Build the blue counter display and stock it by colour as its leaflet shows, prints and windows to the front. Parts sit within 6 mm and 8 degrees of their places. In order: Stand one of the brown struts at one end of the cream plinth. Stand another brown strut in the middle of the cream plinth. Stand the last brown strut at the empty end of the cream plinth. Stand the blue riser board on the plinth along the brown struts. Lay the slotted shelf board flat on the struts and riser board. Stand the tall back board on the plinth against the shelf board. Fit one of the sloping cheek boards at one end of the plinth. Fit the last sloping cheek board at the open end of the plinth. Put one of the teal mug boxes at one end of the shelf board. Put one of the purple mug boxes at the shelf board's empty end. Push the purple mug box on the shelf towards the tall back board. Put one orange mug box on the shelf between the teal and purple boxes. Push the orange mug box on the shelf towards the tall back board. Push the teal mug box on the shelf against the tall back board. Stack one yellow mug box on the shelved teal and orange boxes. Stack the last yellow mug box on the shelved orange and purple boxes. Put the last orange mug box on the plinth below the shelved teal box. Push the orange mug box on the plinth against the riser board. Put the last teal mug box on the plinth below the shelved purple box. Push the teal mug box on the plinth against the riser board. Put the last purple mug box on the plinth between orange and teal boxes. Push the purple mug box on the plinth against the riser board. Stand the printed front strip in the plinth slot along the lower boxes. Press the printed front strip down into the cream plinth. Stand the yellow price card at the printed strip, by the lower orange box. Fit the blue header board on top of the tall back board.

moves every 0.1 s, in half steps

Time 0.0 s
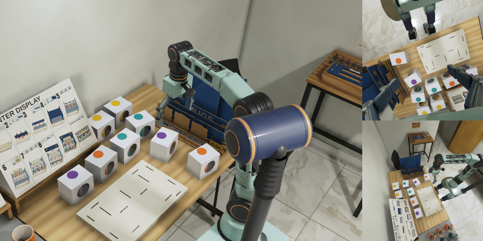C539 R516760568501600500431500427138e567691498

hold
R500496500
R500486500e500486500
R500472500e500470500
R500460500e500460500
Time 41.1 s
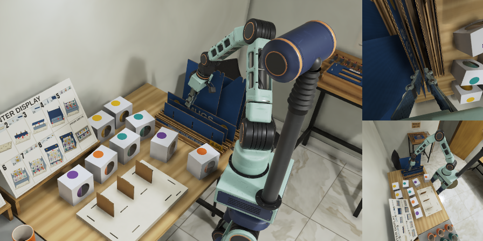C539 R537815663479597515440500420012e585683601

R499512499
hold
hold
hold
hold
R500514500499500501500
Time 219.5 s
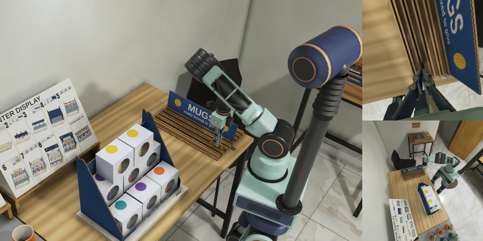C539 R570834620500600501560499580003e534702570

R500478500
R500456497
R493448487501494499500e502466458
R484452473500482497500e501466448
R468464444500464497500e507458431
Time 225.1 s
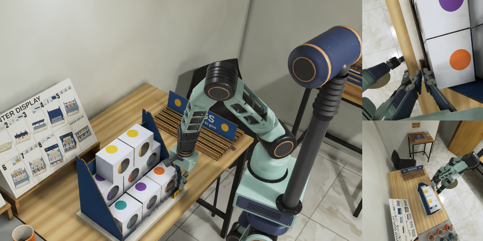C539 R528829551499600502419498559008e545679517

R523452528500484500500
R537452551499474499500
R547458577499464499500
R552466601500454500505
R553474614500450500500
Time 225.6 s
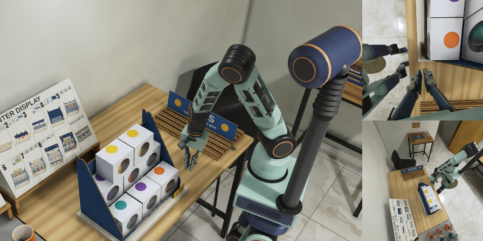C539 R538817567498600500406498534008e556670529

R553476620500448500500
R552478618501448501500e515496573
R550478614501450501500
R550478614501450501500
R550478617500450503500
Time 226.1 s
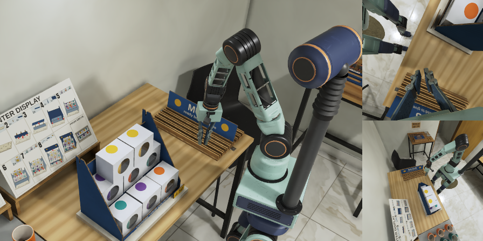C539 R552810599496600498401496487013e561669551

R553478617500448503500
R552478616501448501500
R550480614503450503500
R550480614503450503500e513526572
R549484610500450503500e512532571
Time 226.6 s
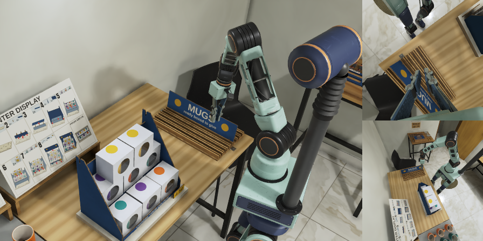C539 R566804630495600495419493442013e566674571

R545490603501454501500
R535508579501464501500
R523526554501474501500
R510534527503486500500
R501532507503496500500
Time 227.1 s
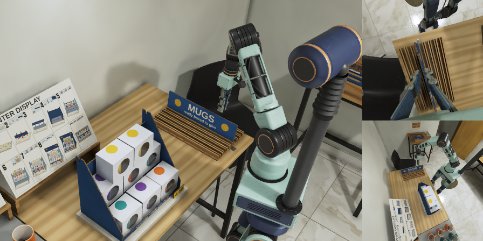C539 R574808649496600493440492420013e569683587

R499518499
R499508499
hold
hold
hold
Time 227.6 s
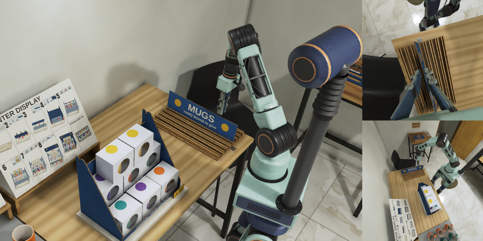C539 R574810649496600494440492420013e569684588

R499516499
R499530499
R499536499
R500536497
R499534496
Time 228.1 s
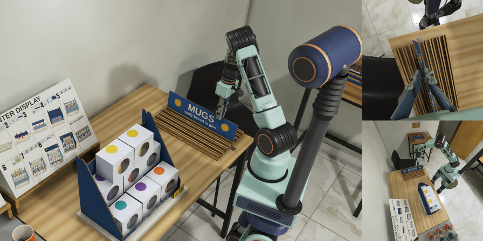C539 R574819649496600494440492420013e568687591

R499528499
R500516500
R500504500
hold
R499500499500500500487
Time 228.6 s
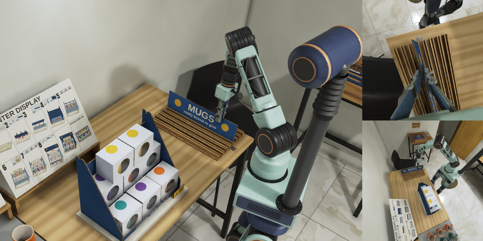C539 R574821648496600494440492420013e567689593

hold
R500500500
hold
hold
hold
hold
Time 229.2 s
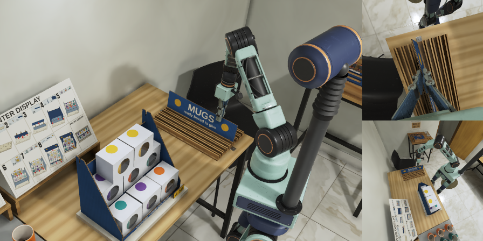C539 R573822648495600493440492420003e568689593

hold
R503478503
R501454504
R493440499501496501500
R482436490501490501500e498466462
